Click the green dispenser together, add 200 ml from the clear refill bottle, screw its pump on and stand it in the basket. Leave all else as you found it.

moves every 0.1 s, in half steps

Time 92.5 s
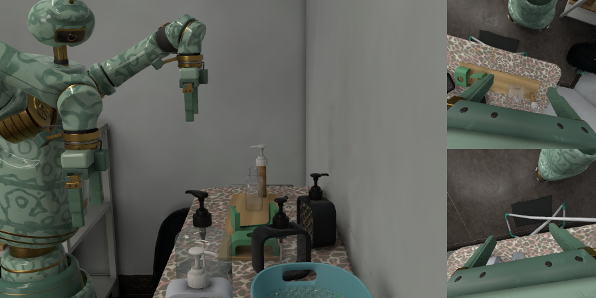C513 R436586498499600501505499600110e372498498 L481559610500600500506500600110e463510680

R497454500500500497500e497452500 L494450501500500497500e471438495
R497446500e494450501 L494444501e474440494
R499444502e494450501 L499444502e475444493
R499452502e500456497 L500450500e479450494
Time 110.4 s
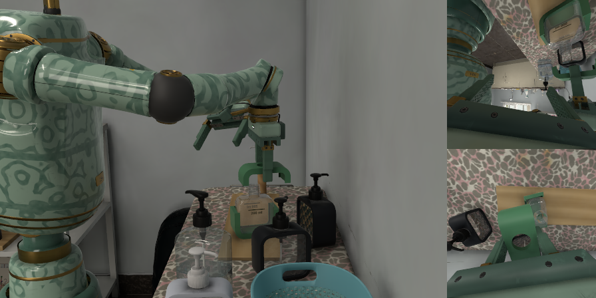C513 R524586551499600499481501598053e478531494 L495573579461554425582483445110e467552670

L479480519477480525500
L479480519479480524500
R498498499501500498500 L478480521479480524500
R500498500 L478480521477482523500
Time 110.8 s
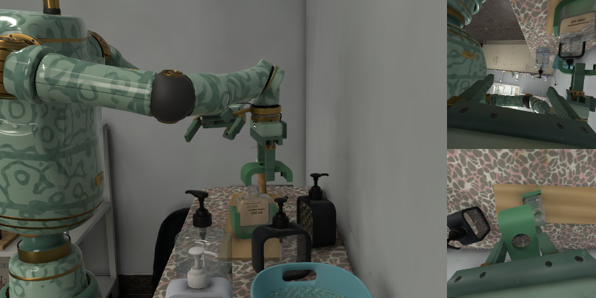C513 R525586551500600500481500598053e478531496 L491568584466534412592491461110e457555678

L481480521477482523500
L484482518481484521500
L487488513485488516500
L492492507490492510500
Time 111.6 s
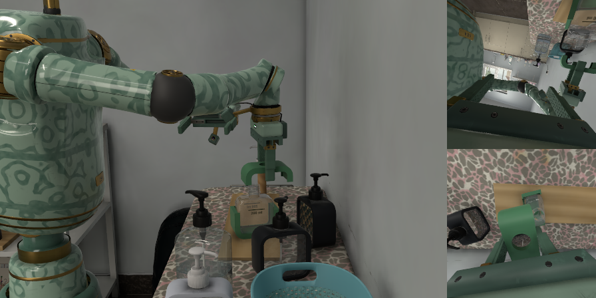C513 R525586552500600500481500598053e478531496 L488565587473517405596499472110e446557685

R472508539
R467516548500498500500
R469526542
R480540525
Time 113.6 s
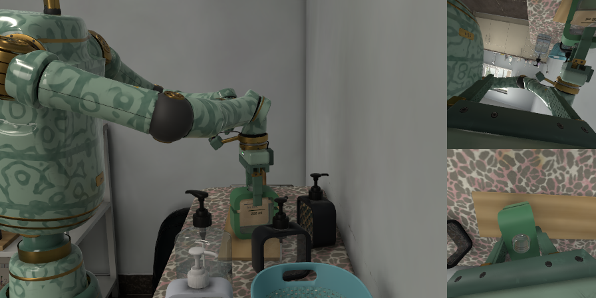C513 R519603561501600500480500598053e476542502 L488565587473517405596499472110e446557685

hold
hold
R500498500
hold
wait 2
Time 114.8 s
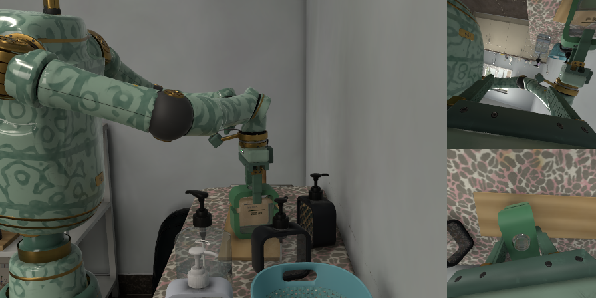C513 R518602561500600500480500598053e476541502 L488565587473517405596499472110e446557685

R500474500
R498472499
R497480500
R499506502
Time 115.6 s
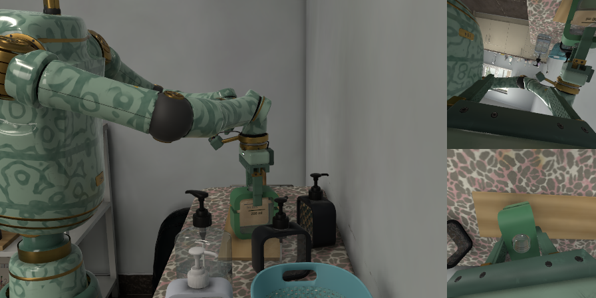C513 R519604561500600500480500598053e476542502 L488565587473517405596499472110e446557685

R497526500
R500528500
R500536500
R500536500
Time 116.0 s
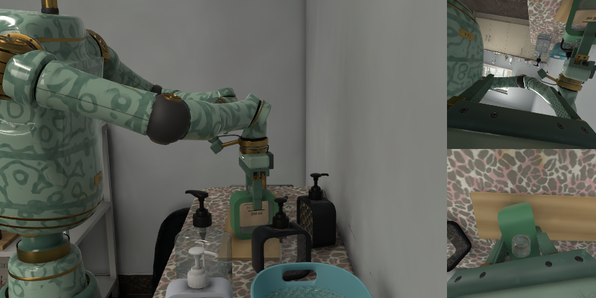C513 R518606561500600500480500598053e476543503 L487565587473517405596499472110e446557685

R500534500
R500520500
R500502500
R500486500
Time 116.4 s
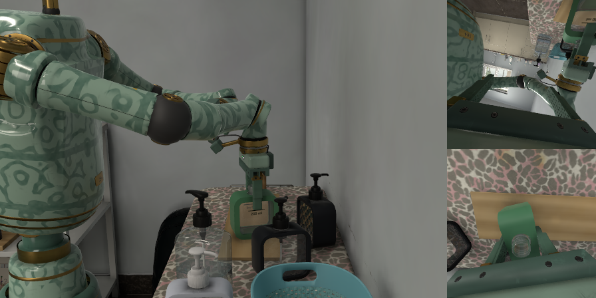C513 R518606561500600500480500598053e476543503 L488565587473517405596499472110e446557685

R499474502
R497476500
hold
hold
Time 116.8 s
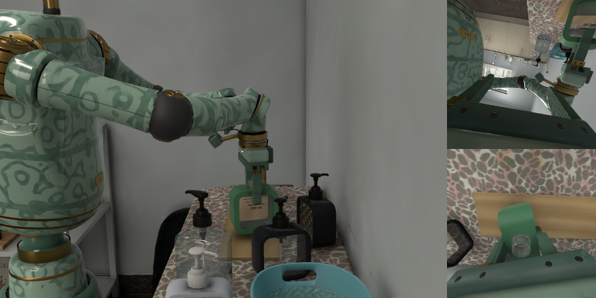C513 R518602561500600500480500598053e476541502 L488565587473517405596499472110e446557685

R500498500
hold
R498498499
R498508499
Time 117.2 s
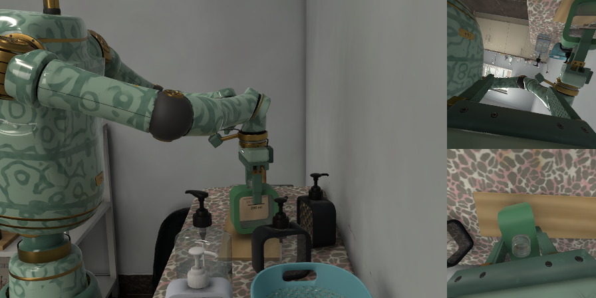C513 R518602561500600500480500598053e476541502 L488565587473517405596499472110e446557685

R500516500
R499520502
R499518502500500500525
R498510499
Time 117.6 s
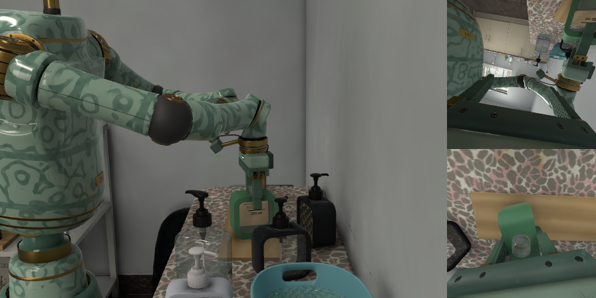C513 R518606561500600500480500598062e476543503 L488565587473517405596499472110e446557685

hold
R500500500
R500496500
R500474500
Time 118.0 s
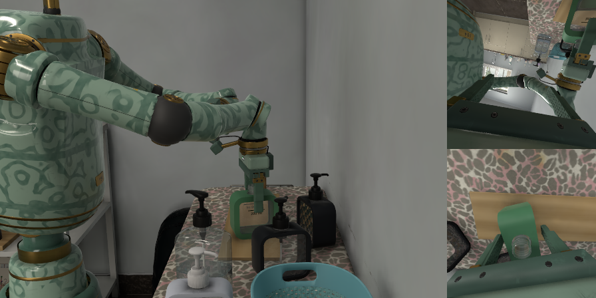C513 R518606561500600500480500598078e476543503 L488565587473517405596499472110e446557685

R498446499
R498420496
R496406492500504500500
R493396487499508502500
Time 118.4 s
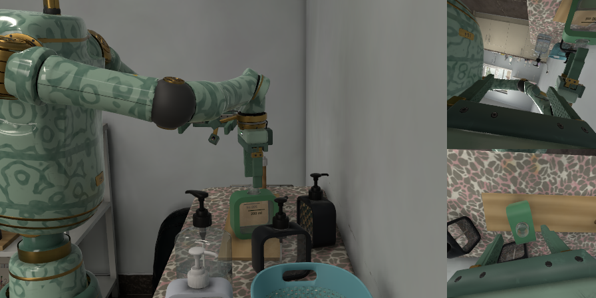C513 R518589560501600500482500598078e478535499 L488565587473517405596499472110e446557685

R492394478499510502500
R488400470502512501500
R486408463502514501492
R483422451499514502500
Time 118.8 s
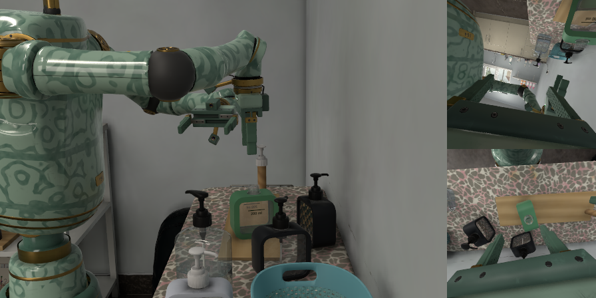C513 R516569553501600501491499600070e478521491 L488565587473517405596499472110e446557685

R479438440499514502500e486460443
R473460425499514502500e479476430
R470476412499514502500e469484417
R467490403500514503500e461490411
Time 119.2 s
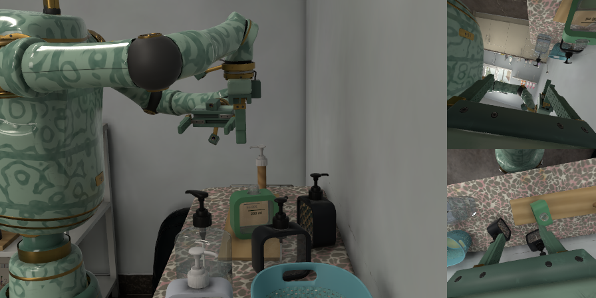C513 R510561537501600500501500600070e474515477 L488565587473517405596499472110e446557685

R466496399500514503500e452496409
R464500397499514502500e446500411
R465500396499514502500e441500417
R465500396499514502500e434502419
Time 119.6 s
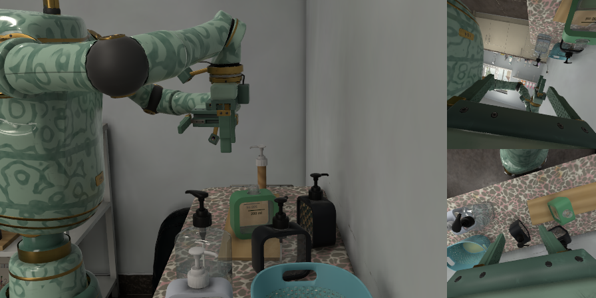C513 R503561515501600501511499599070e463514458 L488565587473517405596499472110e446557685

R465500396499514502500e432500428
R464500395499514502500e425504430
R464500397499514502500
R464500400499514502500
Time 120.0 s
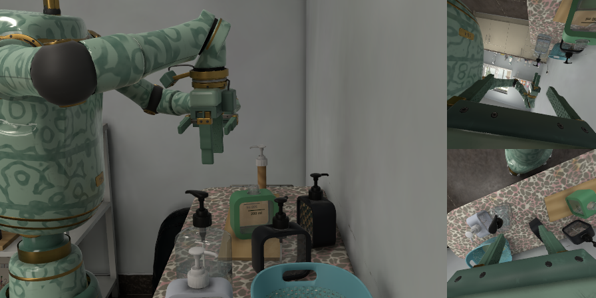C513 R496561494500600501521499598070e447515443 L488565587473517405596499472110e446557685

R468500405499514502500
R474500423497510500500
R481500447497508500500
R491500473
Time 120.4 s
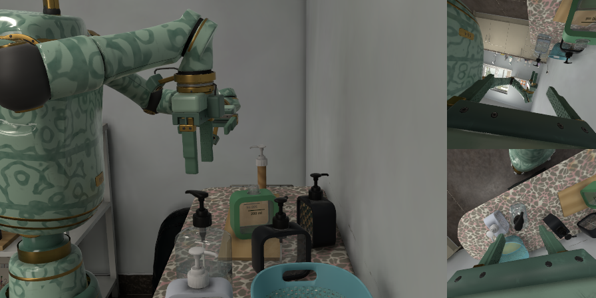C513 R491561480501600500528500596070e434516435 L488565587473517405596499472110e446557685

R497500490
hold
hold
R501522496
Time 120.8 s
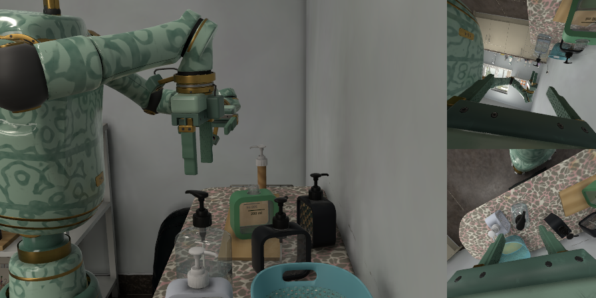C513 R491561479500600500528500596070e433516435 L488565587473517405596499472110e446557685

R505546491
R506570489
R505582494
R501578498
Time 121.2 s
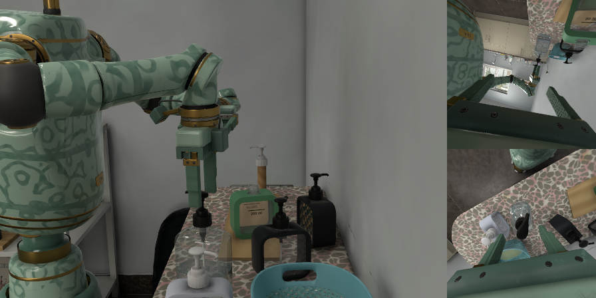C513 R492577477500600500528500596070e433521435 L488565587473517405596499472110e446557685

R500564500
R498550499
R498540499
R499522502
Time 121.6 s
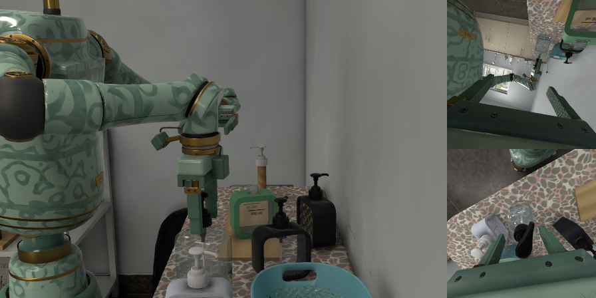C513 R492587477500600500528500596070e433525435 L488565587473517405596499472110e446557685

hold
hold
R500500500501500498460
R500500500500500500460
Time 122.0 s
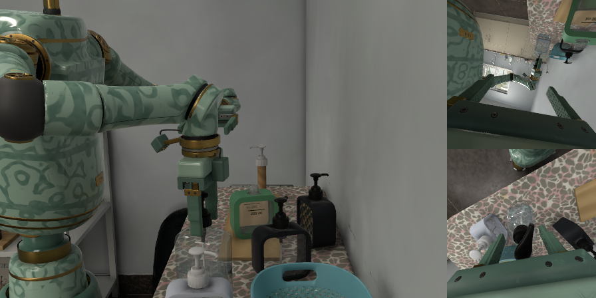C513 R492587477500600500528500596054e433526435 L488565587473517405596499472110e446557685

R498500499500500500460
R498498499500500500485
hold
hold
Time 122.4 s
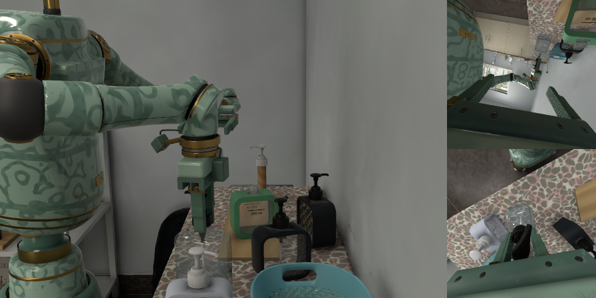C513 R492587477500600500528500596033e433526435 L488565587473517405596499472110e446557685

R500494500
R500472500
R498444506
R495432532500498500500
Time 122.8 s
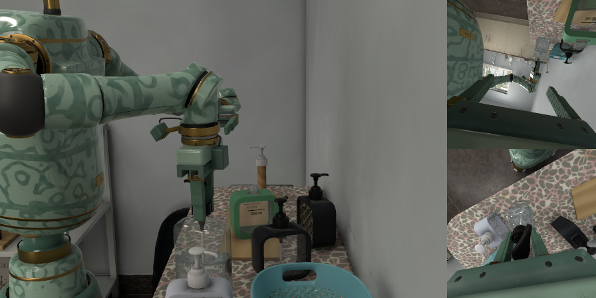C513 R492580478500600500528500596033e433524435 L488565587473517405596499472110e446557685

R493434561
R493446589 L499500502
R491458605503498500500
R487466613503496500500
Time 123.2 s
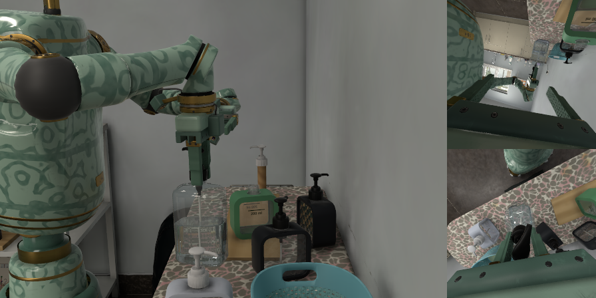C513 R490571497500600500527500596033e442520440 L488565587473517405596499472110e446557685

R487466613502496501500
R487464613
R487464613502496501500
R487466613
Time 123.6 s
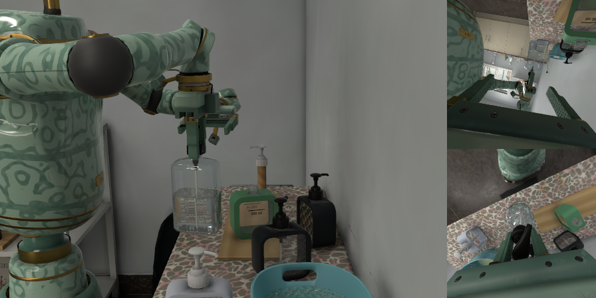C513 R488564521500600499524501597033e458514452 L488565587473517405596499472110e446557685

R489466611
R489464611503498500500e558472587
R487464613503496500500
R489464611
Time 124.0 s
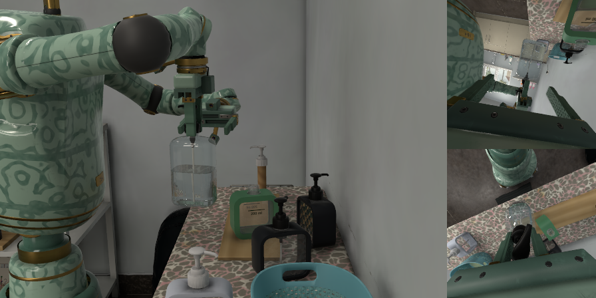C513 R486557544500600500523500597033e470507470 L488565587473517405596499472110e446557685

R489464611502496501500
R490466609e529470602
R490468602e521478596
R491472582501498498500
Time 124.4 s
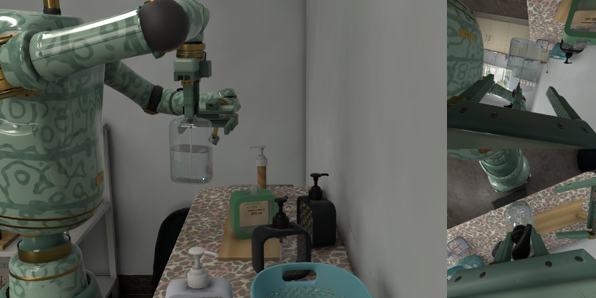C513 R484551566500600499521501598033e477500492 L488565587473517405596499472110e446557685

R494478559
R496486530503498500500
hold
hold
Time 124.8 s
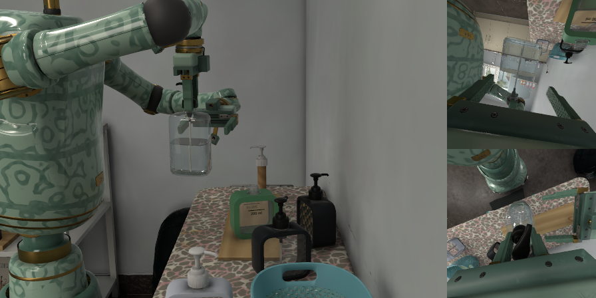C513 R483549572500600500520500598033e477498499 L488565587473517405596499472110e446557685

hold
hold
R499496502 L486498482
L474500462
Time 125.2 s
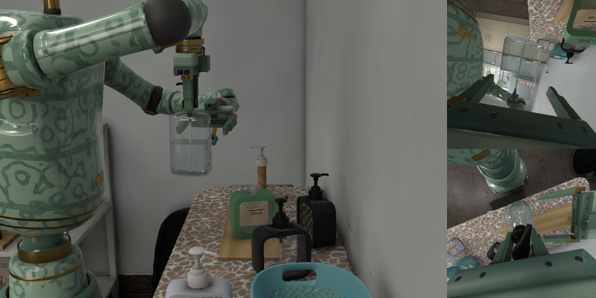C513 R484549572500600500520500598033e477498499 L486565585473517405596499472110e446558685

L468502447
L469504442
L473506438
L479508440
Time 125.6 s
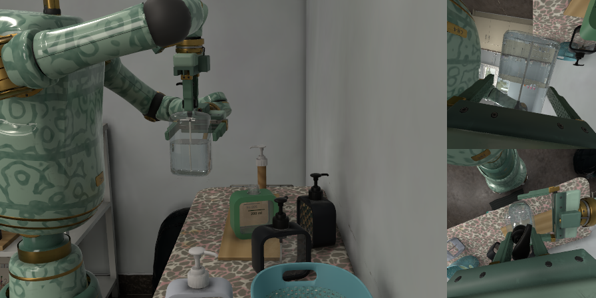C513 R484549572500600500520500598033e477498499 L480566572473517405596500472110e448562680

L483508448
L488508460e515508478
L492504478
hold
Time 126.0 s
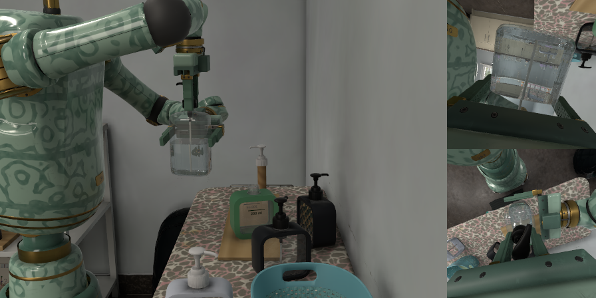C513 R484549572500600500520500598033e477498499 L478568565473517405596499472110e450565675

hold
L500498500500500500474
hold
hold
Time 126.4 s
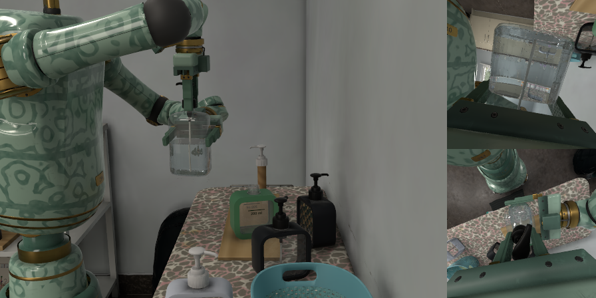C513 R483549572500600500520500598033e477498499 L479568565473517405596500472095e451565675

hold
R500498500498492499500
R500496500500454497500
R500496500501410496500e511546506
